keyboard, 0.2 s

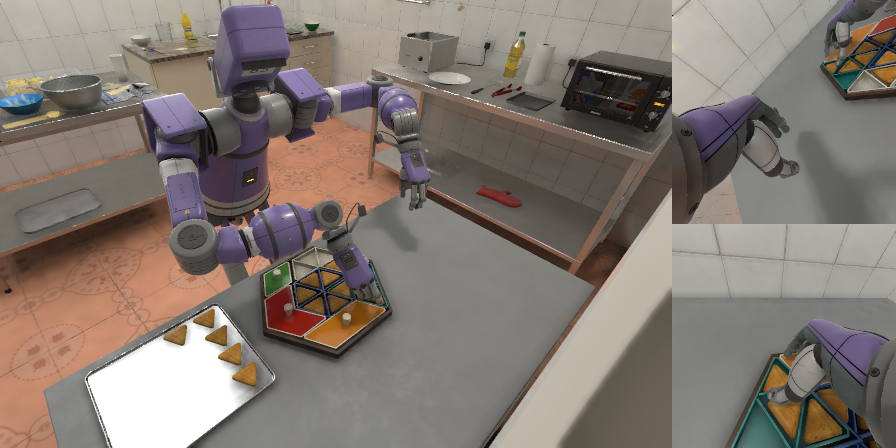R 106 670 590, 43 90 10, 23 0 -97, 39, tips 15 10 124, 15 85 125, 6 44 74, -10 40 66. L 226 594 877, 0 100 0, -35 0 93, 50, tips 15 -15 125, 24 -79 126, 7 -79 125, -10 -40 66. Base. Camera 1602, 1 62 79, 100 -2 0

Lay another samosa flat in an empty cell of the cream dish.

R> a29 r12 s20 k1 j3 x1 L> x1
